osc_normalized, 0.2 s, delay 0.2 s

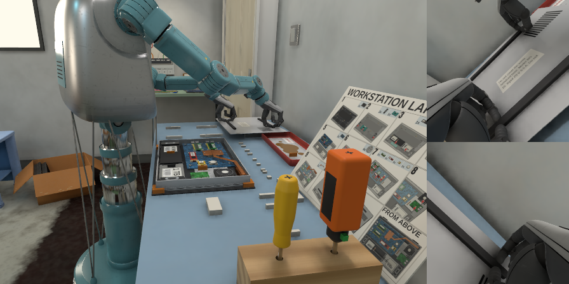R 631 -246 18, -1 -4 -100, 91 -42 1, 1, tips 18 34 106, 18 57 107, 6 44 65. L 545 -14 11, -1 -4 -100, -91 42 -1, 1, tips 18 -34 106, 19 -57 108, 6 -44 64. Base. Camera -298 -1131 348, 54 79 -30, 83 -56 0

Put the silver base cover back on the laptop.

[-0.001, 0.000, 0.039, 0.000, -0.005, 0.001, 1.00, 0.000, 0.000, 0.000, 0.000, 0.000, 0.000, 0.000, 0.000, 0.000, -0.002, 0.000, 0.039, 0.000, 0.000, 0.000, 1.00, 0.000, 0.000, 0.000, 0.000, 0.000, 0.000, 0.000, 0.000, 0.000, 0.000, 0.000, 0.000]
